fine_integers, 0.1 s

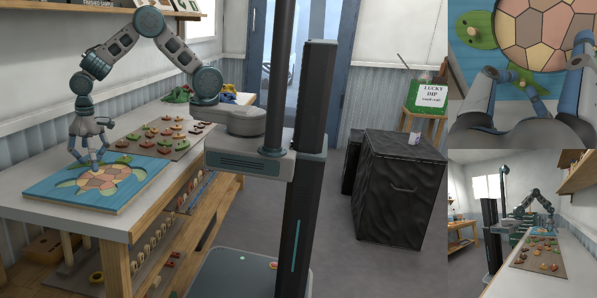R 561 213 843, 1 1 -100, 70 72 2, 27, tips 0 -24 157, 118 0 144, 0 22 157, -117 0 144. Base. Camera -183 1101 1309, 26 -89 -36, -96 -29 3
56077,21280,84342,11793,29038,213,2736,0,-2428,15669,11765,0,14372,0,2209,15704,-11749,0,14384,0,0,0

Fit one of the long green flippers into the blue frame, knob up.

56020,21165,85530,11802,29034,216,2286,0,-2128,15569,12283,0,13903,0,1509,15404,-12255,0,13916,1,0,0
